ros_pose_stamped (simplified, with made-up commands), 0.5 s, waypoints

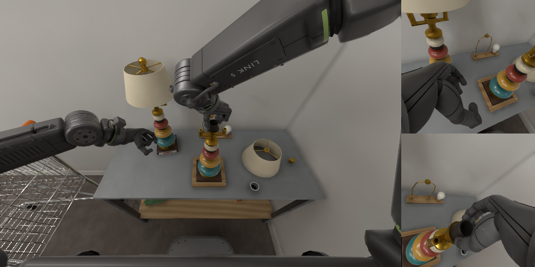R 453 -41 350, 0 0 -100, 69 -73 0, 33, tips 13 16 105, 21 60 106, 5 62 105, -8 33 50, -18 33 45. L 410 163 272, -25 -64 -72, -95 3 31, 23, tips 13 -15 91, 14 -64 91, 5 -37 63, -8 -33 55, -18 -33 50. Base. Head 0 48. Camera 132 3 657, 67 0 -74, 0 -100 0
right_pose: {position: {x: 0.4535, y: -0.0412, z: 0.3501}, orientation: {x: 0.929, y: 0.370, z: -0.003, w: 0.001}}
right_gripper: {position: 0.0329}
right_thumb: {thumb_x: 0.0134, thumb_y: 0.0157, thumb_z: 0.1046}
right_index: {index_x: 0.0209, index_y: 0.0602, index_z: 0.1058}
right_middle: {middle_x: 0.0055, middle_y: 0.0621, middle_z: 0.1047}
right_ring: {ring_x: -0.0078, ring_y: 0.0333, ring_z: 0.0501}
right_little: {little_x: -0.0180, little_y: 0.0331, little_z: 0.0454}
left_pose: {position: {x: 0.4105, y: 0.1628, z: 0.2722}, orientation: {x: 0.684, y: -0.627, z: 0.133, w: 0.348}}
left_gripper: {position: 0.0233}
left_thumb: {thumb_x: 0.0133, thumb_y: -0.0145, thumb_z: 0.0907}
left_index: {index_x: 0.0137, index_y: -0.0641, index_z: 0.0913}
left_middle: {middle_x: 0.0050, middle_y: -0.0367, middle_z: 0.0629}
left_ring: {ring_x: -0.0081, ring_y: -0.0334, ring_z: 0.0551}
left_little: {little_x: -0.0175, little_y: -0.0325, little_z: 0.0498}
base: {forward: 0.0000, left: 0.0000, turn_left: 0.000}
head: {pan: 0.001, tilt: 0.836}

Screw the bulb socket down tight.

right_pose: {position: {x: 0.4525, y: -0.0402, z: 0.3502}, orientation: {x: 0.519, y: 0.855, z: -0.001, w: 0.000}}
right_gripper: {position: 0.0334}
right_thumb: {thumb_x: 0.0132, thumb_y: 0.0156, thumb_z: 0.1045}
right_index: {index_x: 0.0204, index_y: 0.0634, index_z: 0.1058}
right_middle: {middle_x: 0.0050, middle_y: 0.0618, middle_z: 0.1057}
right_ring: {ring_x: -0.0078, ring_y: 0.0333, ring_z: 0.0521}
right_little: {little_x: -0.0178, little_y: 0.0331, little_z: 0.0455}
left_pose: {position: {x: 0.4110, y: 0.1631, z: 0.2725}, orientation: {x: 0.684, y: -0.628, z: 0.133, w: 0.347}}
left_gripper: {position: 0.0237}
left_thumb: {thumb_x: 0.0132, thumb_y: -0.0146, thumb_z: 0.0908}
left_index: {index_x: 0.0134, index_y: -0.0637, index_z: 0.0922}
left_middle: {middle_x: 0.0050, middle_y: -0.0367, middle_z: 0.0628}
left_ring: {ring_x: -0.0081, ring_y: -0.0335, ring_z: 0.0551}
left_little: {little_x: -0.0176, little_y: -0.0329, little_z: 0.0495}
base: {forward: 0.0001, left: -0.0008, turn_left: 0.000}
